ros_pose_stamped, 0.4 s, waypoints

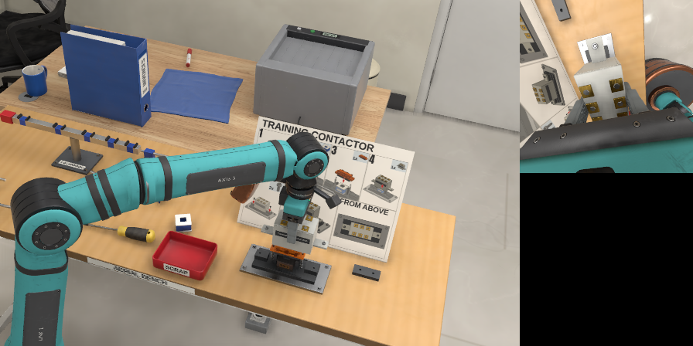R 540 -446 162, 0 0 -100, -99 -11 0, 56. Camera -531 -771 1230, 72 29 -63, 41 -91 6
pose: {position: {x: 0.5403, y: -0.4460, z: 0.1621}, orientation: {x: -0.745, y: 0.667, z: 0.002, w: 0.001}}
gripper: {position: 0.0557}

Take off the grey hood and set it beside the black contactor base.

pose: {position: {x: 0.4795, y: -0.5263, z: 0.1065}, orientation: {x: -0.744, y: 0.668, z: 0.002, w: -0.001}}
gripper: {position: 0.0456}
